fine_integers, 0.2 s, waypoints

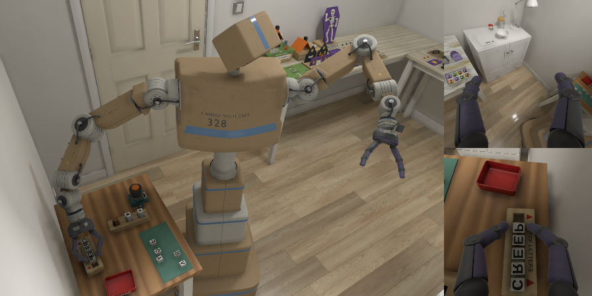R 365 -548 52, 58 28 -76, 44 -90 0, 32, tips 0 -25 146, 0 24 147. L 378 466 455, 81 -32 -50, -23 -95 23, 126, tips 0 75 146, 0 -74 147. Base. Camera 1097 -245 1229, -73 15 -66, 14 99 7
36536,-54841,5163,-27416,-6268,-9998,3201,0,-2469,14561,0,2392,14652,37821,46649,45512,24730,-1404,13603,12610,0,7457,14601,0,-7408,14653,0,0,0

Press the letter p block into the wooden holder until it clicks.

36131,-54267,6219,-27406,-6269,-10006,3178,0,-2453,14642,0,2443,14641,37786,46657,45524,24720,-1405,13617,12610,0,7458,14600,0,-7410,14652,-2,-3,-2
